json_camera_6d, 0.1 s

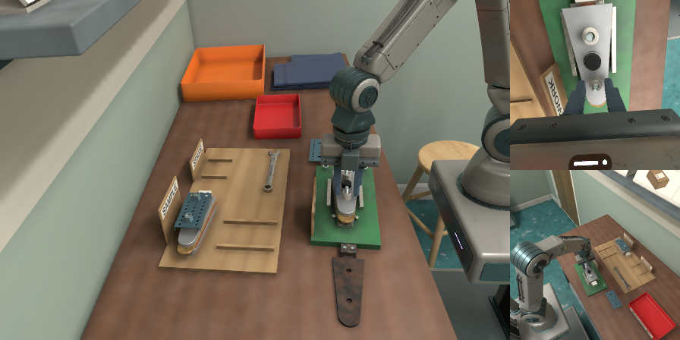R 193 39 865, 7 82 57, 98 4 -18, 28. Base. Camera 617, -7 -81 -58
{"arm": {"position": [0.193, 0.039, 0.865], "rotation": [0.170, -0.576, 0.800, 0.983, 0.044, -0.177], "gripper": 0.028}, "base": [0.000, 0.000, 0.000]}

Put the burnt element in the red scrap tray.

{"arm": {"position": [0.189, 0.026, 0.834], "rotation": [0.168, -0.577, 0.799, 0.984, 0.045, -0.174], "gripper": 0.028}, "base": [0.000, 0.000, 0.000]}
